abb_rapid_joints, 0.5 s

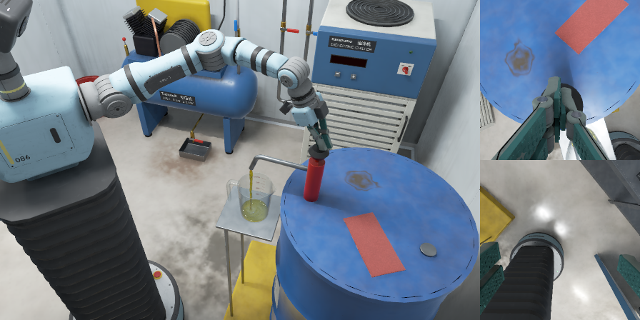R joints 70 0 45 0 -115 0, 552 -214 1126, 0 0 -100, 0 -100 0, 120. L joints -10 108 63 101 -65 5, 356 687 1234, 30 31 -90, 50 -86 -13, 0. Torso joints 488. Camera 952 134 1943, -64 32 -70, 46 89 -1
T_ROB_R: MoveAbsJ [69.8,0.0,45.1,0.0,-115.0,0.0], vmax, fine, tool0;
T_ROB_R: g_MoveTo 119.9;
T_ROB_L: MoveAbsJ [-10.4,107.6,63.2,100.8,-64.7,5.4], vmax, fine, tool0;
T_ROB_L: g_MoveTo 0.0;
Set_torso [487.8];

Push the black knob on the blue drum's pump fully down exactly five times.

T_ROB_R: MoveAbsJ [70.3,-0.4,44.2,-0.3,-114.6,0.2], vmax, fine, tool0;
T_ROB_R: g_MoveTo 120.0;
T_ROB_L: MoveAbsJ [-13.1,107.0,62.2,102.4,-62.6,4.6], vmax, fine, tool0;
